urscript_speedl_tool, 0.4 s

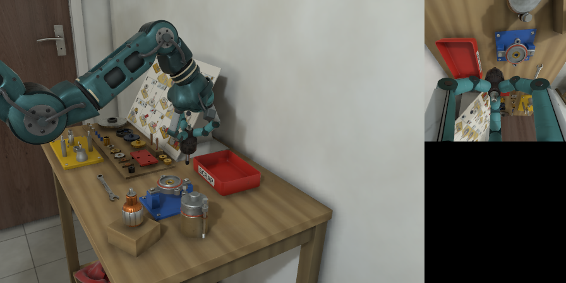R -49 329 815, -7 96 29, -100 -8 3, 15, tips 0 -18 135, 13 8 136, -13 8 136. Base. Camera 494, 1 39 92, 100 -2 0

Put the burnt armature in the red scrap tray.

speedl(in_tool([-0.052, -0.076, 0.056, -0.07, -0.53, 0.42]), a=5)
rq_move(254)
set_thumb([0.000, 0.000, 0.000])
set_index([0.000, 0.000, 0.000])
set_middle([-0.001, 0.002, -0.001])
set_base([0.000, 0.000, 0.000])
